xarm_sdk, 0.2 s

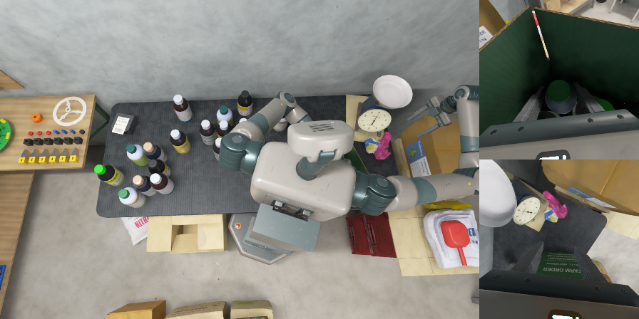R 567 -502 1156, -10 15 -98, -84 -55 0, 80. L 244 -318 959, -17 -61 -78, -96 27 0, 74. Base. Camera -216 107 2279, 30 12 -95, 32 -95 -2
right.set_servo_cartesian([567.0, -502.5, 1155.8, 179.9, 10.2, -56.8])
right.set_gripper_position(530)
left.set_servo_cartesian([244.4, -318.4, 958.5, 179.8, -39.0, -105.4])
left.set_gripper_position(489)
base.move(0.0, 0.0, 0.0)

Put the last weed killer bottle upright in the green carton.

right.set_servo_cartesian([566.9, -502.3, 1156.2, 179.9, 10.2, -56.8])
left.set_servo_cartesian([245.0, -317.5, 970.4, 179.8, -38.9, -105.4])
base.move(0.2, 0.1, 0.0)
